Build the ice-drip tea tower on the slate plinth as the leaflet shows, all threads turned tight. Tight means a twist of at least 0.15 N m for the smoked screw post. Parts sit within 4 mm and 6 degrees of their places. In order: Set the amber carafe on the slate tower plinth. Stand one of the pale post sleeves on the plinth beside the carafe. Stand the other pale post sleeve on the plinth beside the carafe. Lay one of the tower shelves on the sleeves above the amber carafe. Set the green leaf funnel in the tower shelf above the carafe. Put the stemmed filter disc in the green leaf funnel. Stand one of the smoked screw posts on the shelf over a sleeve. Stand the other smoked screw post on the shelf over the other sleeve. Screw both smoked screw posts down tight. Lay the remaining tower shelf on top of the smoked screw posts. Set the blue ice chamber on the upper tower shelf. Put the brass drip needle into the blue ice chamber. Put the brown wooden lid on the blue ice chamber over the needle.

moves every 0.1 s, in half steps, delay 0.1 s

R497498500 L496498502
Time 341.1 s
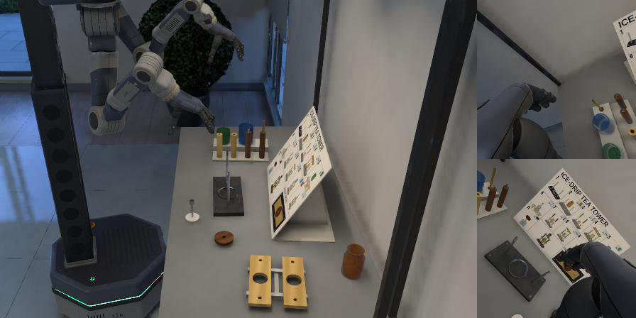C530 R469658573500600500596500528096t515488623i521606624m504606625r487607622l472604602e400660593 L493636675500600500404500472096t515512623i521394624m504394625r487393622l472396602e419640692

hold
Li501500500r500511501l500502501
R497498503 Li502500500m501500500r500542494l502524507
L499500502m502500500r502564467l506554496
Li502500500r503553448l507562468
Lr502526452l504540454
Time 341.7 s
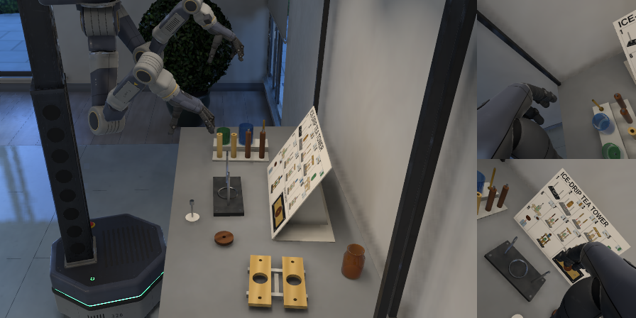C530 R469658573500600500596500528096t515488623i521606624m504606625r487607622l472604602e400660593 L493636675500600500404500472096t515512623i523395624m505394625r488448605l475435606e419640692

Ll502514464
hold
Lr500500498l501500497
Lr500499499l501500498
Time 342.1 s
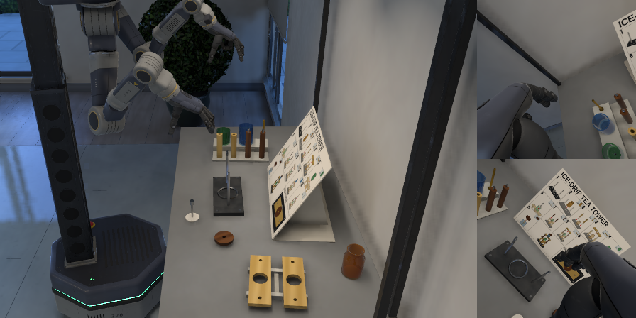C530 R469658573500600500596500528096t515488623i521606624m504606625r487607622l472604602e400660593 L493636675500600500404500472096t515512623i524395624m506394625r490461567l479462563e419640692

Ri501500500r500489501l500498501 Ll501500498
Ri502500500m501500500r500458494l502476507
Rm502500500r502436467l506446496 Ll500500498
Rm502500500r503447447l507438468
Ri501500500r502475452l504460454
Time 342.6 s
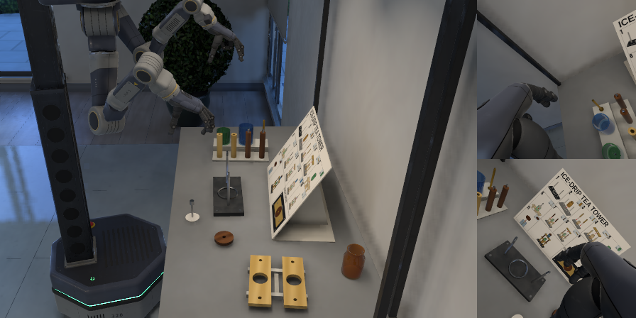C530 R469658573500600500596500528096t515488623i523605624m505606625r488552605l475565607e400660593 L493636675500600500404500472096t515512623i524395624m506394625r490460566l479462561e419640692

Ll500499499
Rl501500485
Rr500500498l501500497
Rl501500498 B500498500
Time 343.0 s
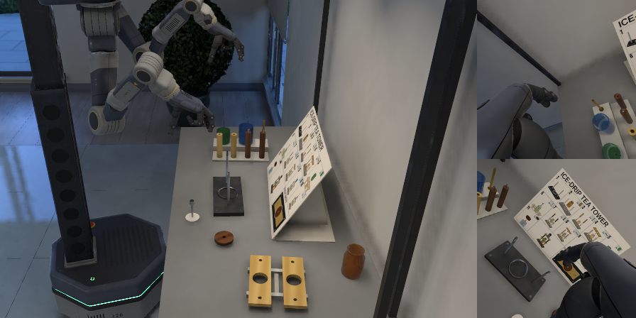C530 R469658573500600500596500528096t515488623i524605624m506606625r490540567l478539563e400660593 L493636675500600500404500472096t515512623i524395624m506394625r490460566l478461560e419640692

Rr500500499l500501497 B499493502
L497498500 B499487503
Rl500500498 B499480505
B498473506
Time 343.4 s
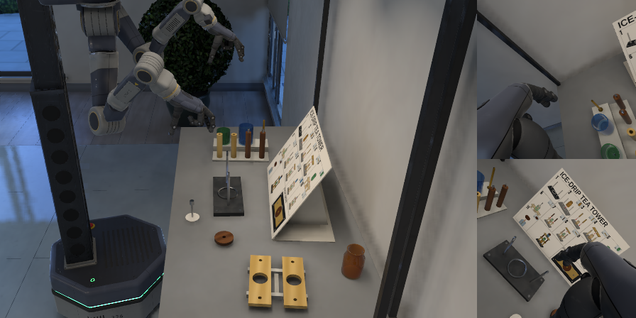C530 R470657571500600500596500529096t515488623i524605624m506606625r490540566l478540560e402660588 L494636672500600500404500471096t515512623i524395624m506394625r490460566l478461560e420640687

B497467507
B497462508
B498457510
B497453511
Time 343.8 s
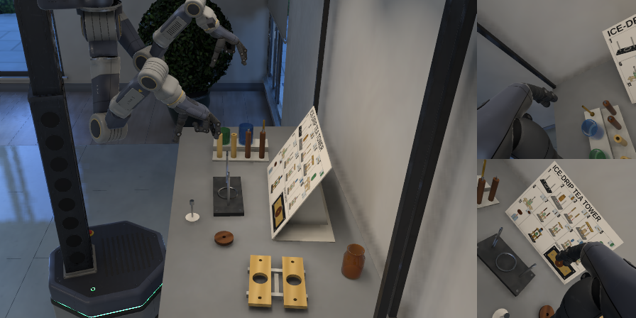C530 R475658557500600500595500531096t515488623i524605624m506606625r490540566l478539560e407660572 L497636660500600500405500469096t515512623i524395624m506394625r490460566l478461560e423640672

B497449512
B496445513
B496442513
B496441514
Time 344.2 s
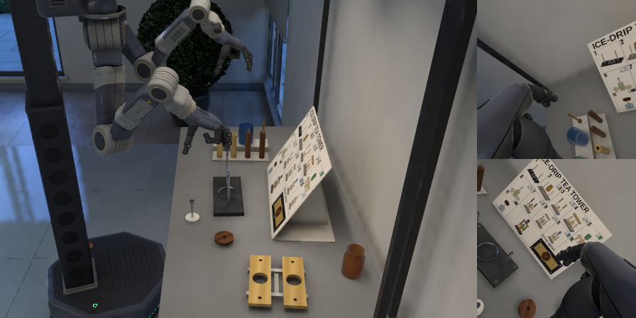C530 R485658539500600500594500535096t515488623i524605624m506606625r490540566l478539560e416660551 L502636642500600500406500465096t515512623i524395624m506394625r490460566l478461560e427640651

B497439514
B496439514
B496439514
B496440514
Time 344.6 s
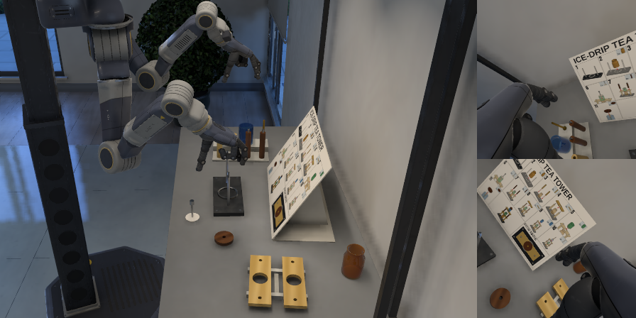C530 R496658518500600500592500539096t515488623i524605624m506606625r490540566l478539560e427660527 L509636621500600500408500461096t515512623i524395624m506394625r490460566l478461560e434640628

B496441513
B496444513
B497448512
B497451511
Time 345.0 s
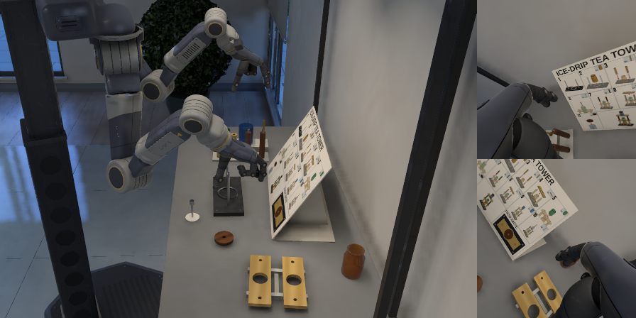C530 R507658498500600501590500543096t515488623i524605624m506606625r490540566l478539560e438660505 L516636602500600500410500457096t515512623i524395624m506394625r490460566l478461560e441640606

B497455510
B497460510
B498466508
B498472506
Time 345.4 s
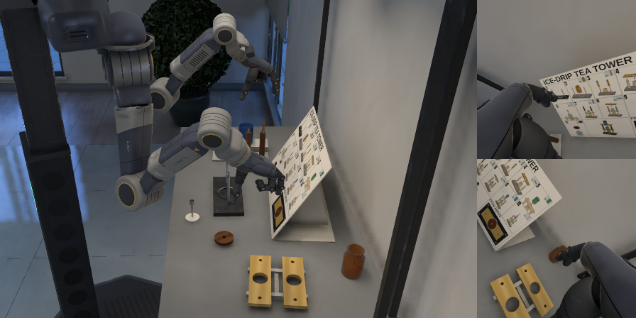C530 R517658484500600500589500545096t515488623i524605624m506606625r490540566l478539560e446660490 L522636588500600500411500455096t515512623i524395624m506394625r490460566l478461560e446640591

B498478505
B499484504
B500491502
hold
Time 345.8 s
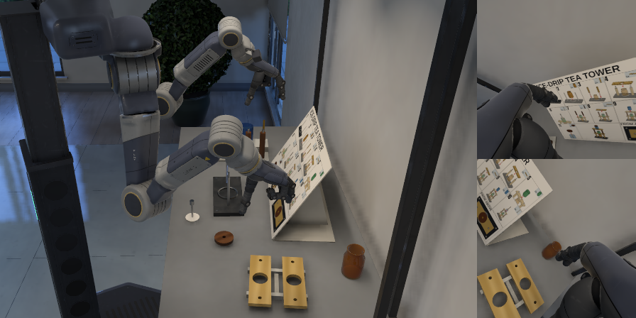C530 R521658478500600500588500547096t515488623i524605624m506606625r490540566l478539560e450660483 L525636582500600500412500453096t515512623i524395624m506394625r490460566l478461560e449640585

hold
hold
hold
hold
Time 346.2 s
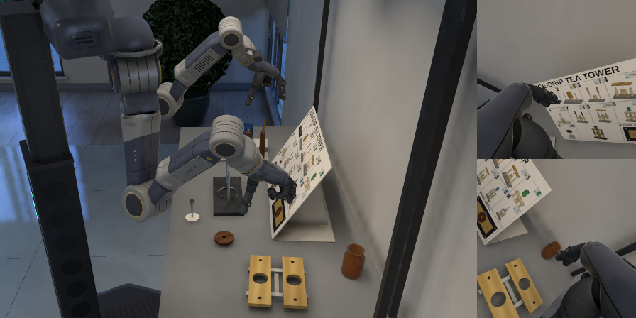C530 R521657478500600500588500547096t515488623i524605624m506606625r490540566l478539560e450660483 L525636583500600500412500453096t515512623i524395624m506394625r490460566l478461560e449640584

hold
hold
hold
R522514511500502500500t500502501i500497501m500498500e509502511 L485516524500498500500t500498501i500503501m500502500
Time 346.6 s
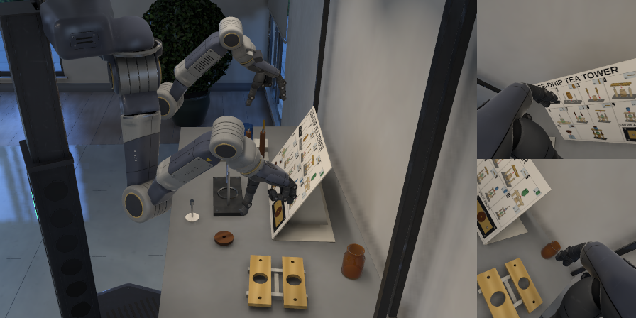C530 R521658477500600500588500547096t515488623i524605624m506606625r490540566l478539560e450660483 L525636582500600500411500453096t515512623i524395624m506394625r490460566l478461560e449640584

R549534519500506500500t500510501i500487501m500490500e515504516 L474536549500496500500t500490501i500513501m500510500
R573548526500508500500t500511501m500488500 L465550568500494500500t500489501i500515501m500512500
R584556531498510499500t500507501i500495500m500489500 L460558576500492500500t500486501i500512500m500512500
R593562533498512499500t500505500i500498500m500495500 L456562584500490500500t500488500i500510500m500512500
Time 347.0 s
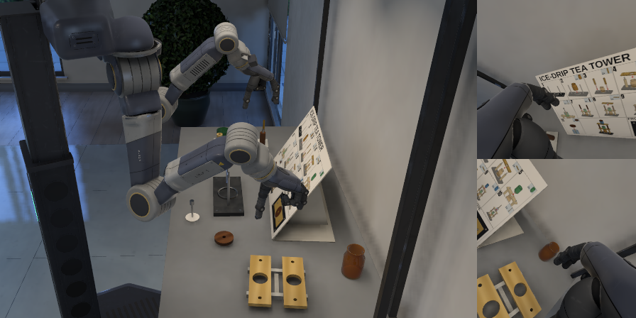C530 R534666482499600501591500542082t515497624i524593626m506596625r490540566l478539560e454660485 L520644593500600500413500450081t515502624i524408626m506404625r490460566l478461560e440648590

R596566533498512499500t500504501i500498500m500499500 L454566590500490500500t500487500i500511500m500512500
R597566535500512497500t500513501i500492500m500496500r500500498l501500498 L451568590500492500500t500488500i500511500m500512500
R599566536498512496500t500503500i500499500m500498500r501500500l501500500 L452566588500492500500t500488500i500511500m500512500
R599566536498512496500t500511500i500497501m500493500r500500498l501500498e554480484 L454566590501490498500t500489500i500505500m500512500
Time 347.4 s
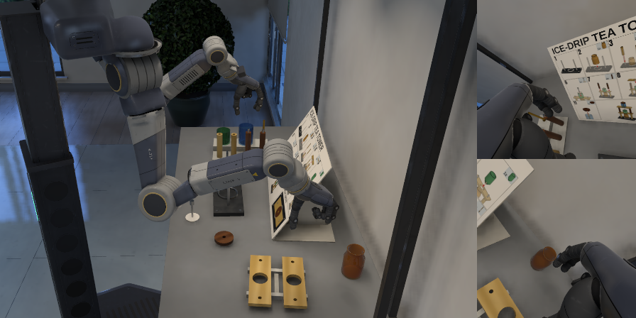C530 R555681489499600501594501534070t515505625i524589626m506592625r490540565l479539559e463658482 L510659612500600500417500445053t515488625i524421626m506418625r490460566l478461560e425657596

R597564535500512497500t500495499i500503500m500501500r500500501l500500501 L454568590501490498500i500506500m500505500
R590560531500512497500t500495499 L452568588500490500500t500498500m500504500
R580556530500510497500i500503499 L452568588500492500500t500501500i500502500
R562550523500508497500 L454568590500492500500t500495499i500504499m500505499r500500499l501500499
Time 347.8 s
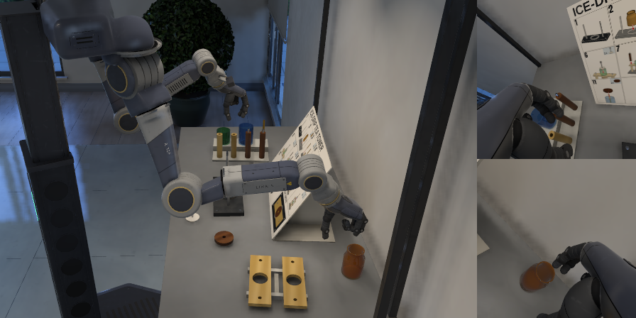C530 R576695496499600500596501526073t515504624i524591626m506591625r490540566l479539559e477652481 L500675632500600500421500439038t515480625i524427626m506427625r490460566l478461560e412661598

R542542516498506496500 L452566588500490500500t500498500i500501500m500501500l501500500
R519522509 L456562581501490498500t500494499i500503499m500502499l500500499
R505504504 L462556571501492498500t500501500i500499500m500499500l500500501
L470550553l500500501
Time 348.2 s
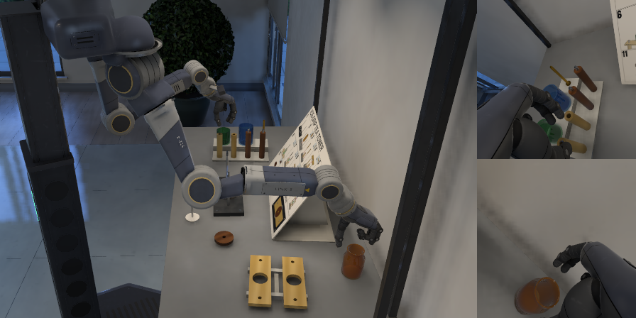C530 R584702499500600500597500523075t515502624i524592625m506592625r490540566l479539560e482649483 L491689651500600500425500433031t515476624i524430625m506429625r490460566l479461559e406662598

L478542537501496498500r500500501l501500500
L489524519
hold
L497500500500500500500
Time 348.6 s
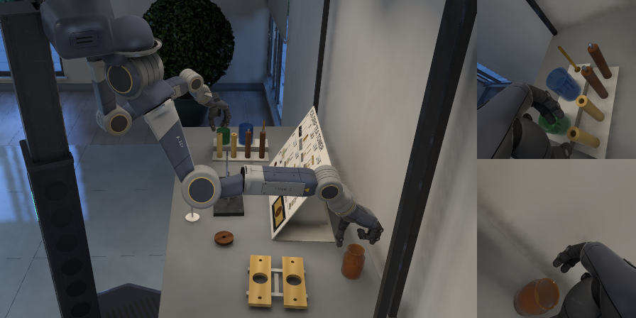C530 R584702499500600500597500523075t515502624i524592625m506592625r490540566l479539560e482650483 L487697658500600500427500432034t515478624i524429625m506429625r490460566l479461560e404662598

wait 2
R497498500
hold
R496498499 L497496500
hold
R497496500
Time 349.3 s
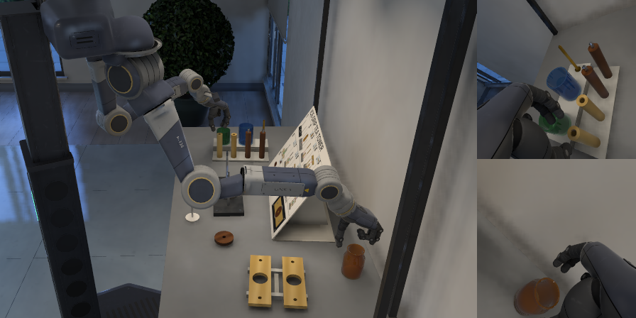C530 R584702499500600500597500523075t515502624i524592625m506592625r490540566l479539560e482650483 L487696657500600500427500432034t515478624i524429625m506429625r490460566l479461560e404662598

hold
hold
R498516499
R500534497
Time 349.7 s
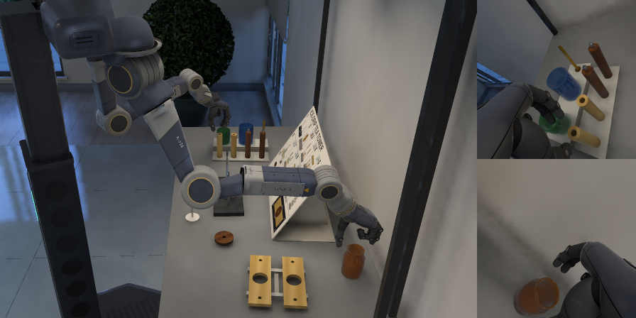C530 R584704499500600499597500523076t515502624i524592625m506592625r490540566l479539560e482650483 L487696657500600500427500432034t515478624i524429625m506429625r490460566l479461560e404662598

R501542498
R500544500500500500500
R497540500
R497532500
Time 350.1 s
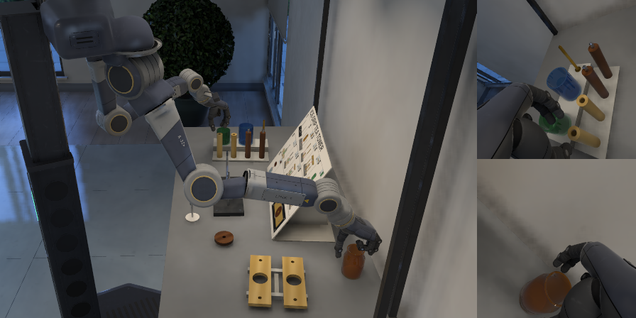C530 R585713498500600500597500523076t515502624i524592625m506592625r490540566l479539560e483649484 L487696657500600500427500432034t515478624i524429625m506429625r490460566l479461560e404662598

R497516500
R497504500
hold
hold
Rt500506500i500495500m500496500
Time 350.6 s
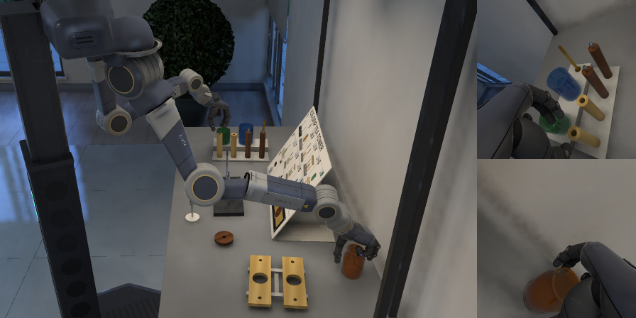C530 R585716498500600500597500523076t515502624i524592625m506592625r490540566l479539560e484649485 L487696657500600500427500432034t515478624i524429625m506429625r490460566l479461560e404662598

Rt500514500i500487500m500488500
Ri500487500
Rt500511500i500489500m500489500
Rt500507500i500497500m500497499r500500499l500500499
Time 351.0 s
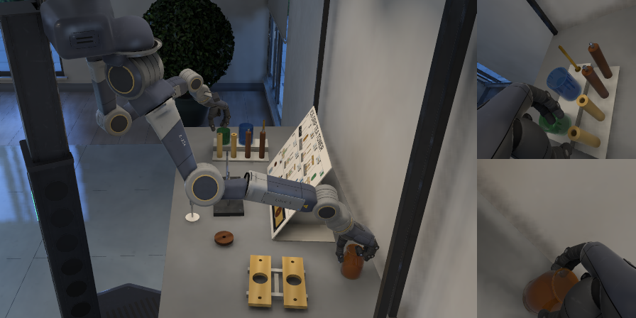C530 R585716498500600500597500523053t515513624i524580625m506581626r490540566l479539560e484649485 L487696657500600500427500432034t515478624i524429625m506429625r490460566l479461560e404662598

Rt501518497i499493499m500493498r500500497l500500497
Rt502530494i499488499m500488497l501500497
Rt502530493i499487498m500486497r500500497
R497494500t502531492i499483497m500483496r500500497l501501498
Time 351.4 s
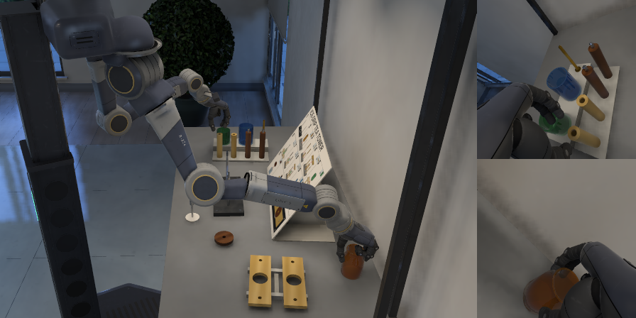C530 R585716498500600500597500523050t515516624i524580625m506581625r490540563l479539557e484649485 L487696657500600500427500432034t515478624i524429625m506429625r490460566l479461560e404662598

R493478502t502531492l501501498
R486460507t502530493r500500497l500500498
R466448518500496500500t502528494i498486498m500485497r500500497l500500498
R442444529500492500500t502525494i498487498m500486497l500500498e449526495
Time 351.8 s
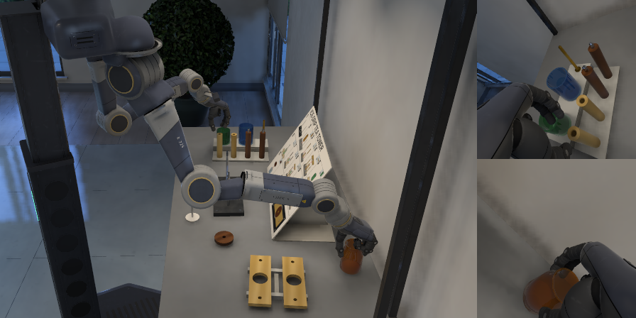C530 R581709500500600500597500524049t515515624i524579625m506581625r490540560l479540554e479652484 L487696657500600500427500432034t515478624i524429625m506429625r490460566l479461560e404662598

R420444539500490500500t502522496i498489499m500489498r500501497l500501498
R405446547500488500500t501519497i499491499m500490498l500501498
R399448552500488500500t501518497
R394450554500488503500t501517497i499491499r500501499l500501499
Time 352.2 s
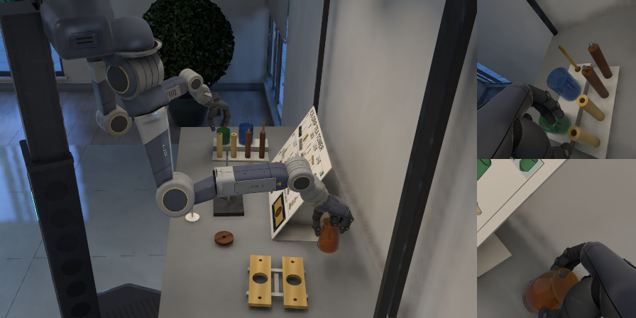C530 R562697510501600500595499532050t515515624i524579625m506581625r490541557l478541552e462659488 L487696657500600500427500432034t515478624i524429625m506429625r490460566l479461560e404662598

R395452557500488503500t501518497l500501499
R398452559500488503500t501521497i499490499m500489498r499502499
R402454566500488503500t501523496i499489499m500488498
R406456572500488500500t502524495i499488498m500488497
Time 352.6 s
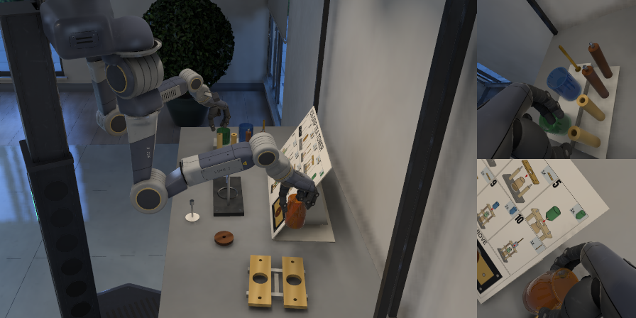C530 R537685525501600500591499541050t515515624i524579625m506581625r490542556l478542551e445663499 L487696658500600500427500432034t515478624i524429625m506429625r490460566l479461560e404662598

R410458578500488500500
R415458585499488502500
R421460590500486503500
R426464594500486503500
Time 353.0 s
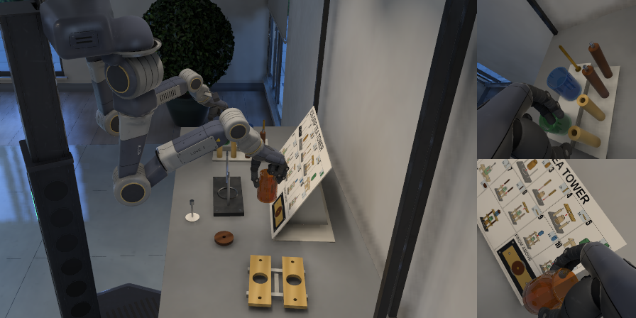C530 R522677542501600500588500548050t516515624i524579625m506581625r490542556l478542551e435662504 L487696658500600500427500432034t515478624i524429625m506429625r490460566l479461560e404662598

R433468601500488500500
R440470605500490500500t501523496i498489499
R443480607502488501500
R446496607502488501500e612492473
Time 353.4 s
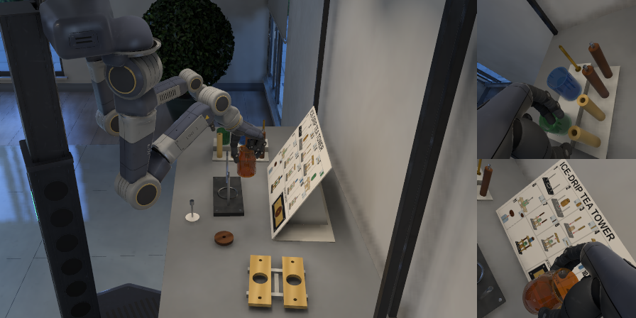C530 R508672565501600499583500556050t516515624i524579625m506580625r490542556l478542551e446663499 L487696658500600500427500432034t515478624i524429625m506429625r490460566l479461560e404662598

R449526601502488501500e591488490
R455556591502488501500
R464582572502488501500t501522496i499490499m500489498
R474600549502490501500
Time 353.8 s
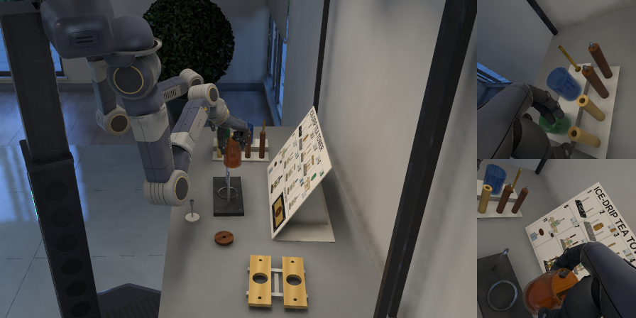C530 R499683585500600499578501563050t516515624i524579625m506580625r490542556l478542551e459661498 L487696658500600500427500432034t515478624i524429625m506429625r490460566l479461560e404662598

R483602528503490500500
R490592515503490500500
R495574506
R499554502500496500500
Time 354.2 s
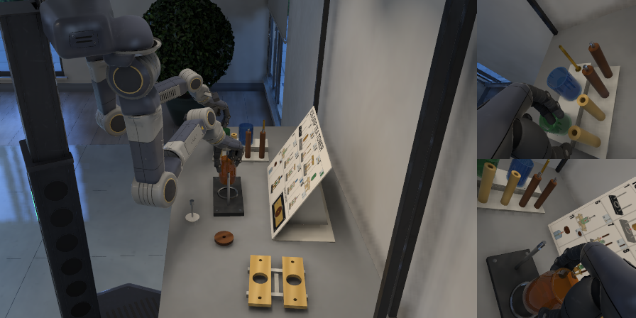C530 R496703589500600499574501568050t516515624i524579626m506581625r490542556l478542551e451662498 L487696658500600500427500432034t515478624i524429625m506429625r490460566l479461560e404662598

R501528498
R500508497
hold
hold
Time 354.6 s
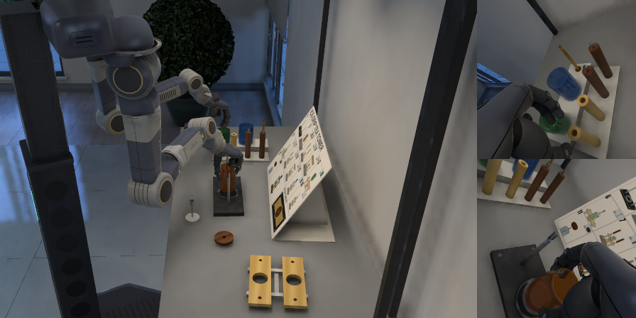C530 R496707589500600499573501569050t516515624i524579626m506581625r490542556l478542551e449662498 L487696658500600500427500432034t515478624i524429625m506429625r490460566l479461560e404662598

hold
hold
R500500497
hold
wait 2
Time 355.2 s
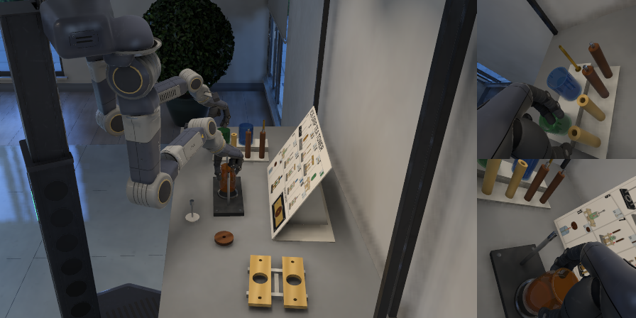C530 R496707589500600499573501569050t516515624i524579626m506581625r490542556l478542551e449662498 L487696658500600500427500432034t515478624i524429625m506429625r490460566l479461560e404662598

R501502498503500500500 L501512490
R501506498 L503526481
R500512497 L502536486
R500514497 L500540494
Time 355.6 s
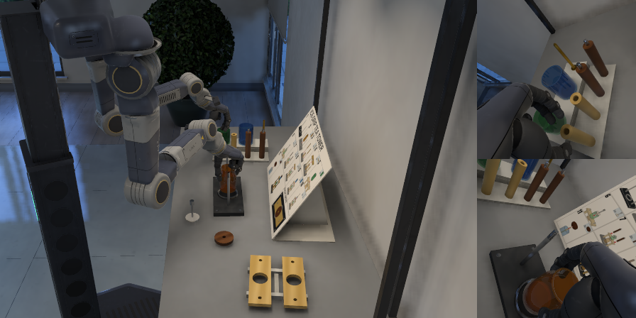C530 R497708589500600500573500569050t516515624i524579626m506581625r490542556l478542551e447663498 L488701655500600500427500432034t515478624i524429625m506429625r490460566l479461560e403662597

R500514497 L498538499
R498512499 L498530499
R498510499 L498516499
R498510499
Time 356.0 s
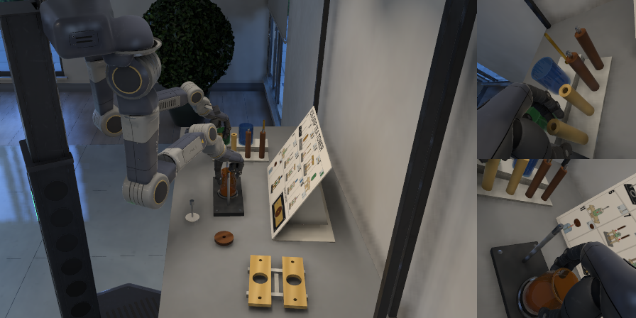C530 R497711589500600500573500568050t516515624i524579626m506581625r490542556l478542551e446663498 L488708655500600500427500432034t515478624i524429625m506429625r490460566l479461560e402662597

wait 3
R498500499
hold
R497502497
hold
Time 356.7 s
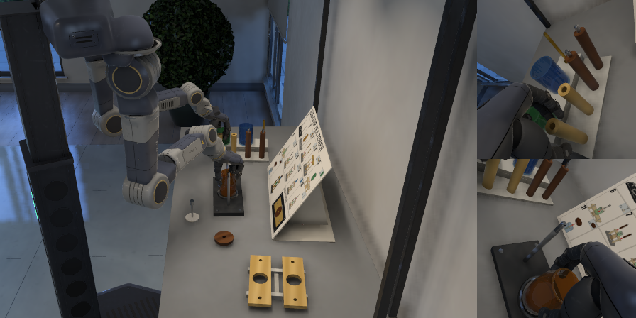C530 R497712589500600500573500569050t515515624i524579626m506581625r490542556l478542551e446663499 L488708655500600500427500432034t515478624i524429625m506429625r490460566l479461560e402662597

hold
R498498499
hold
hold
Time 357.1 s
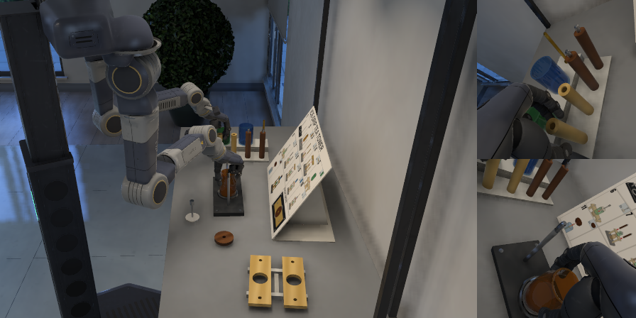C530 R497712589500600500573500568050t515515624i524579626m506581625r490542556l478542551e446663499 L487708655500600500427500432034t515478624i524429625m506429625r490460566l479461560e402663597

hold
R498500499t501514498i499493499m500493499 Lt500494500i500506500m500506500
Rt500502500i500499500m500499500 Lt500489500i500511500m500511500
Rt500499500i500501500m500501500 Lt500489500i500511500m500511500
Rt500498500i500503500m500503500 Lt500495499i499502499m500502499r500500499
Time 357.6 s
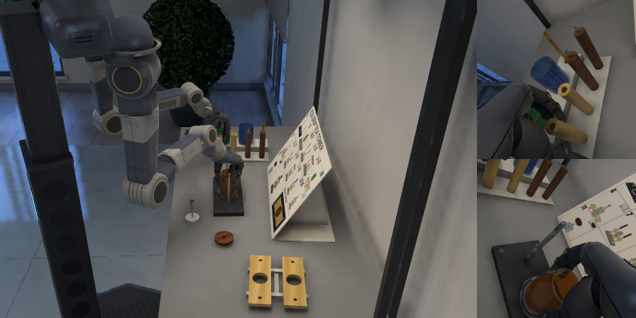C530 R497712589500600500573500568052t515514624i524580626m506581626r490542556l478542551e446663499 L488708655500600500427500432020t515471624i524436625m506436625r490460566l479461560e402662597

Rt500497500i500504500m500504500 Lt501486496i499506498m500505498r500500497l500500498
Rt500493500i500506500m500506500r500499501l500499501 Lt503477491i498510496m500508495l500500497
Rt500488500i500510500m500510500r501497503l500500503 Lt503477491i498513496m500511496r500500497
Rt500490500m500507500r500498506l500499504 Lt503477491i498514495m500512495r500500497l501500497
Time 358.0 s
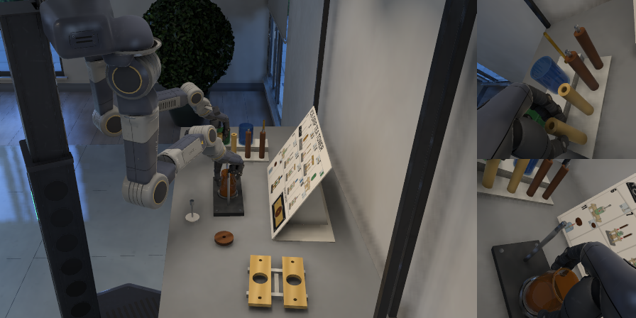C530 R497712589500600500573500568062t515509625i524585626m506587626r490542557l478542551e446663499 L488708655500600500427500432013t515466623i524437625m506438624r490460564l479461557e402663597

Rl501498506 Lt502478491r500500497
Rr500500503 Lr500500497l501499498
Rr500500502l500499502 Lt502477491r500500497l500500498
Rr500500502l500500502
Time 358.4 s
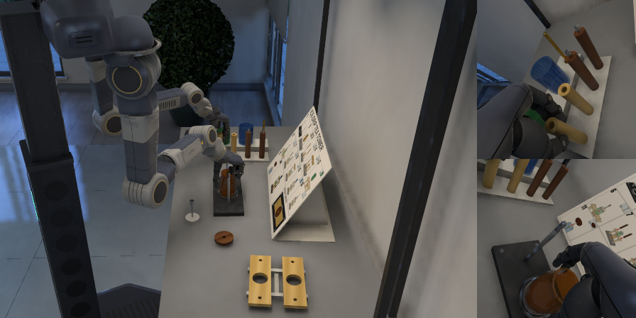C530 R497712589500600500573500568076t515501625i524592626m506592626r490540562l478539558e446663499 L488708655500600500427500432013t515466623i524438625m507439624r490460560l479460554e402663597

Rr500500502 Lr500499497l500500498
R498498499r500500502
R498490499r500500502 L498490499
R498472499 L498472499r500499499l500499499
R500456497l501499501 L500450494500502500500
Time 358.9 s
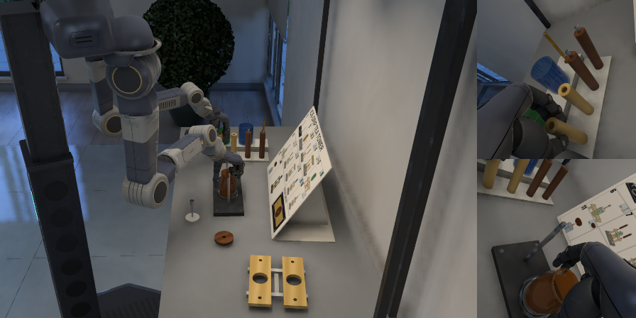C530 R496711589500600500573500568076t515501624i524592626m506592626r490540565l478540559e446663498 L487707655500600500427500432013t515466623i524438625m507439624r490459557l479460552e402662597

R501440496 L501428487500508500500
R506428490 L502412473500514500500r499499499l500499499
R518418473 L504404450500518500500t503475489i497514495m499513494
R533412457 L506408426500522500500r500499499
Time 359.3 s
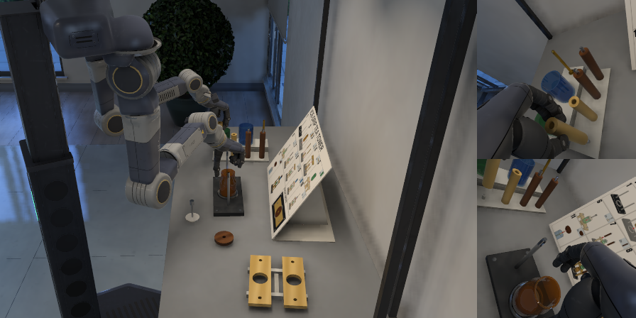C530 R498697588500600500573500569077t515501624i524592626m506592626r490540566l479539560e449662498 L488690651501600500422501437013t515466623i524438625m507439624r490458556l478459551e403662597

R547412440 L509418407500524500500r500499499
R556418430 L511428396499524502500i498515495
R563424425e547492483 L511440387499524502500
R566426422e562488475 L512448383500524500500
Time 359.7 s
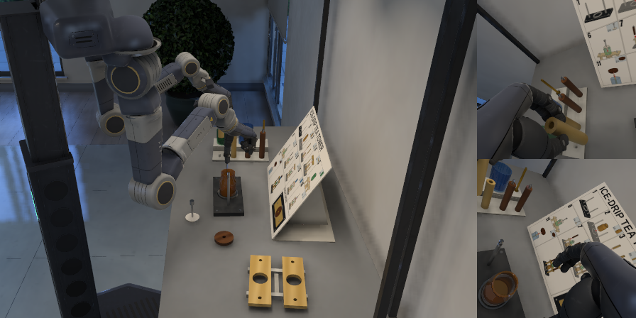C530 R509678574500600501573499569077t515501625i524592626m506592626r490540566l479539560e454662496 L490673631501600500412501452013t515466623i524438625m506439624r490457556l478458551e404662597

R565428419 L513452381500524500500
R561430424 L512456380499524502500t503477490i497514495
R559434429 L512460380497524500500
R552440437 L512466380498524499500t503478491i497513495m499512494
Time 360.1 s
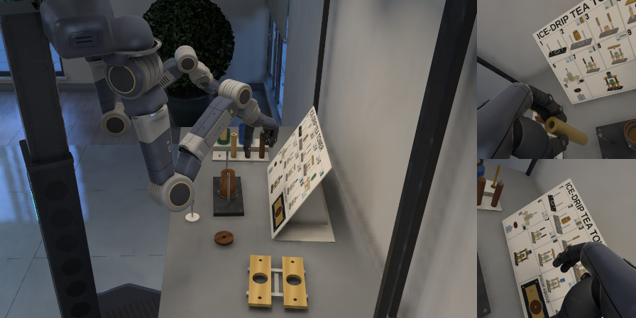C530 R524662557500600500573499569077t515501625i524592626m506592626r490540566l479539560e468658490 L493663604501600500405501469012t515466623i525438625m506439624r490457556l478458551e409661596

R543450447 L510480379500524500500
R530464463 L509500386499524502500
R513484482 L508528409497522500500
R501496496 L504546437498516499500m500511495
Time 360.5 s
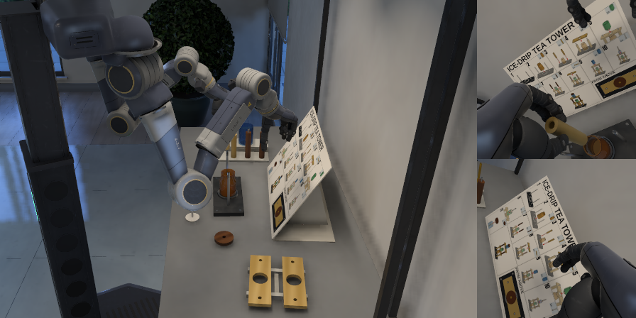C530 R532653547500600500573499569077t515501625i524592626m506592626r490540566l479539560e476654487 L496661579501600500401501487012t516466623i525438625m506439624r490457556l478458551e414661594

L499552467498512499500
L498542487498508499500
L498522499t502480493i497512496m499510496
Lt502485495i497510497m499508497
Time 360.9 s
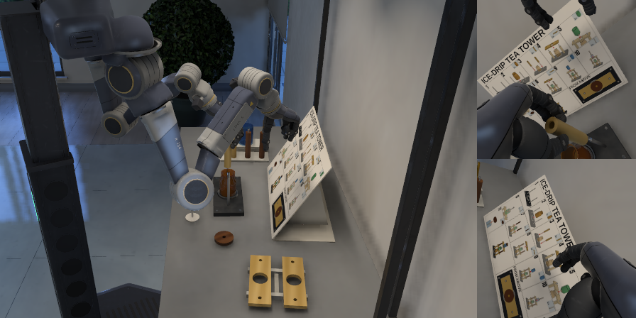C530 R532653547500600500573500569077t515501625i524592626m506592626r490540566l479539560e476654487 L497670572501600500400501495013t516466623i525438625m506439624r490457556l478458551e409662595

hold
hold
hold
R496498502
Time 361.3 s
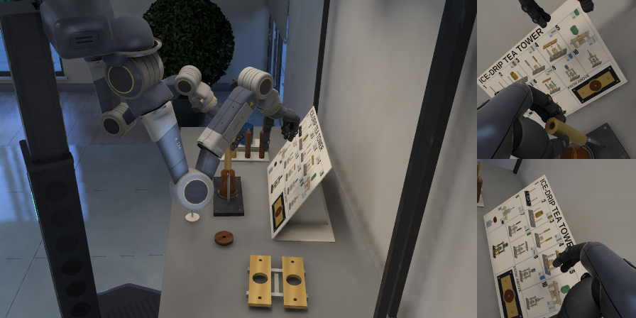C530 R532653547500600500573500569077t515501625i524592626m506592626r490540566l479539560e476654487 L497671572501600499400501495013t516467624i523438625m505440624r490457556l478458551e409662595

Lt501483494
R496498502
hold
hold
hold
